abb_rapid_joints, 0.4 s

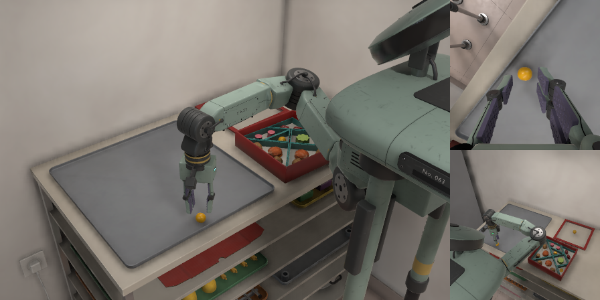R joints 24 101 -79 122 -75 93 -33, 536 248 61, 0 0 -100, 74 67 0, 39. Torso joints 586. Base. Camera -276 750 868, 67 -49 -55, -59 -81 -1
MoveAbsJ [24.0,101.1,-79.5,122.3,-75.1,92.9,-32.6], vmax, fine, tool0;
g_MoveTo 38.5;
Set_torso [586.2];
Set_base [0.0,0.0,0.0];

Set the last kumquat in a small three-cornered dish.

MoveAbsJ [23.9,98.7,-82.2,123.3,-78.6,91.8,-40.3], vmax, fine, tool0;
Set_base [0.1,0.1,0.0];
